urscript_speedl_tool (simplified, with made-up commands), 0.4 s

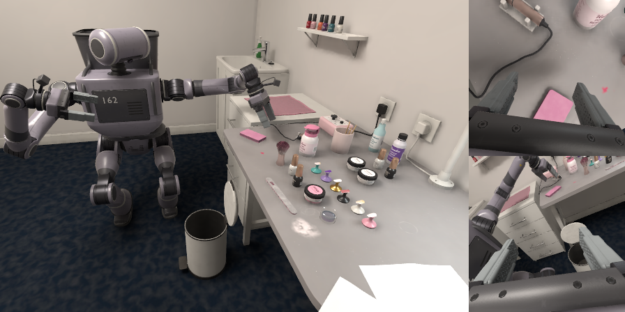R -474 324 851, 90 27 34, 26 28 -93, 94. L 162 412 1009, 46 86 -21, -36 -3 -93, 85. Camera 1229, 2 50 86, 100 -4 0

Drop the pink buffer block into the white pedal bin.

right: speedl(in_tool([0.000, 0.000, 0.000, 0.00, 0.00, 0.00]), a=5)
right: rq_move(0)
left: speedl(in_tool([-0.146, 0.031, -0.089, -0.29, 0.01, 0.60]), a=5)
left: rq_move(25)
